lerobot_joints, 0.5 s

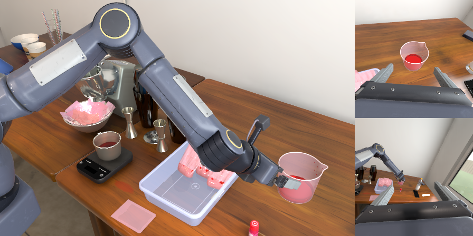R joints -17 1 -13 121 82 58 34, 400 -26 477, 31 95 -7, 87 -26 41, 110. L joints 54 49 30 83 62 -53 112, 515 642 128, 25 73 -63, 94 -33 0, 110. Torso joints 524. Camera 732 49 683, -55 62 -56, 77 64 -4
{"right_j1.pos": -17.3, "right_j2.pos": 0.9, "right_j3.pos": -12.5, "right_j4.pos": 121.5, "right_j5.pos": 81.8, "right_j6.pos": 57.8, "right_j7.pos": 33.9, "right_grip.pos": 100, "left_j1.pos": 53.5, "left_j2.pos": 49.1, "left_j3.pos": 29.9, "left_j4.pos": 83.1, "left_j5.pos": 62.0, "left_j6.pos": -52.8, "left_j7.pos": 112.5, "left_grip.pos": 100, "t1.pos": 523.6}

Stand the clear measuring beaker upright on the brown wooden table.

{"done": true}
